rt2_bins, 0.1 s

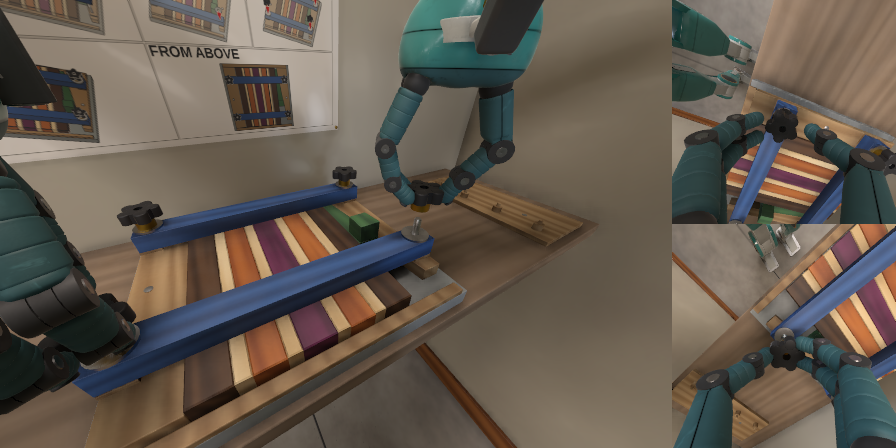R 348 -194 118, 1 2 -100, 52 85 2, 21, tips 0 -19 145, 12 19 146, -12 19 146. L 320 75 100, 0 -1 -100, 90 43 0, 44, tips 0 31 145, 12 -30 146, -12 -30 146. Base. Head -22 33. Camera 191 -33 210, 78 -31 -55, -37 -93 0

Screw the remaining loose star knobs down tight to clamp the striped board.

0 128 128 126 129 129 132 243 128 128 128 128 129 128 128 128 128 128 128 126 128 128 128 166 128 128 128 128 128 128 128 128 128 128 128 128 128 128
